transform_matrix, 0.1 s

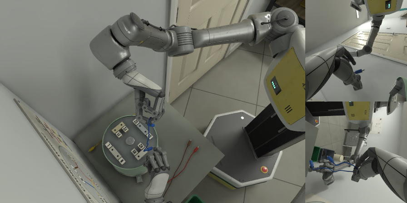R 661 70 1242, 21 78 -59, -97 26 0, 0, tips 19 47 123, 20 58 125, 7 48 68, -11 46 61. L 664 103 1028, 18 -96 -21, 54 27 -79, 22, tips 15 -24 122, 17 -77 124, 7 -47 80, -11 -43 72. Base. Camera 682 291 1820, -7 -44 -90, -98 21 -2
right matrix: -0.150 -0.966 0.212 0.661 -0.568 0.259 0.781 0.070 -0.809 -0.003 -0.588 1.242; gripper: 0.000; thumb: 0.019 0.047 0.123; index: 0.020 0.058 0.125; middle: 0.007 0.048 0.068; ring: -0.011 0.046 0.061
left matrix: -0.821 0.544 0.175 0.664 -0.026 0.270 -0.963 0.103 -0.571 -0.794 -0.207 1.028; gripper: 0.022; thumb: 0.015 -0.024 0.122; index: 0.017 -0.077 0.124; middle: 0.007 -0.047 0.080; ring: -0.011 -0.043 0.072
base: 0.000 0.000 0.000

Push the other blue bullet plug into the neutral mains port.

right thumb: 0.020 0.054 0.120; index: 0.021 0.049 0.120; middle: 0.007 0.048 0.069
left matrix: -0.821 0.544 0.177 0.665 -0.028 0.271 -0.962 0.102 -0.571 -0.794 -0.208 1.028; gripper: 0.021; thumb: 0.016 -0.025 0.122; index: 0.017 -0.075 0.124; ring: -0.011 -0.043 0.071
